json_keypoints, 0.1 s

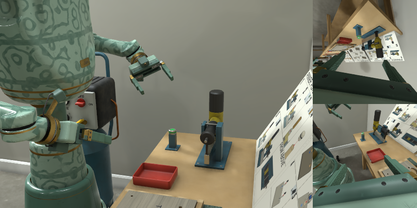R 272 -246 962, 35 80 -48, 93 -29 21, 110. L 308 214 990, 65 -61 -45, 76 57 32, 110. Base. Camera 701 -1023 1337, -29 91 -31, 96 29 -3
{"right": {"points": [229.3, -342.5, 1020.0, 211.1, -227.8, 948.3, 332.6, -264.9, 976.0]}, "left": {"points": [230.0, 287.4, 1044.3, 357.2, 250.9, 1010.9, 258.6, 177.2, 969.1]}, "base": [0.0, 0.0, 0.000]}

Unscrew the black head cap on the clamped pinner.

{"right": {"points": [229.3, -342.4, 999.8, 211.2, -227.8, 928.0, 332.7, -264.9, 955.7]}, "left": {"points": [230.1, 287.3, 1044.2, 357.3, 250.6, 1011.1, 258.7, 176.9, 969.3]}, "base": [0.2, 0.2, 0.000]}
